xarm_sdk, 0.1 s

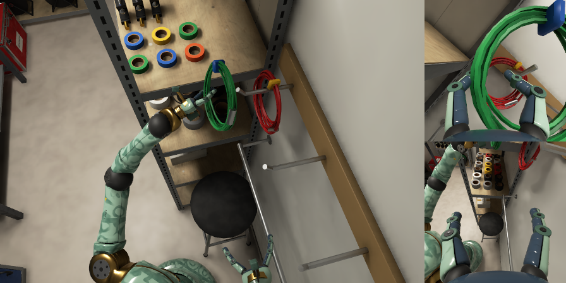R 266 -166 904, 68 57 -46, 70 -70 16, 83, tips 0 -50 96, 0 49 97. L 570 103 903, 83 -47 29, -54 -55 64, 19, tips 0 16 94, 0 -14 93. Camera 153 -152 1579, 38 23 -90, 51 -86 -1
right.set_servo_cartesian([265.6, -166.0, 903.9, 160.5, -60.5, 62.1])
right.set_gripper_position(850)
right.move_thumb(0.0, -49.5, 96.4)
right.move_index(0.0, 49.0, 96.9)
left.set_servo_cartesian([569.7, 102.8, 903.5, 65.1, -45.5, 78.9])
left.set_gripper_position(197)
left.move_thumb(0.0, 16.1, 93.6)
left.move_index(0.0, -14.1, 92.5)

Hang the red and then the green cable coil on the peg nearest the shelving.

right.set_servo_cartesian([265.4, -166.2, 903.9, 160.5, -60.5, 62.1])
left.set_servo_cartesian([597.4, 72.3, 897.2, 64.5, -42.0, 79.8])
left.set_gripper_position(46)
left.move_thumb(0.0, -19.8, 62.7)
left.move_index(0.0, 23.0, 66.4)
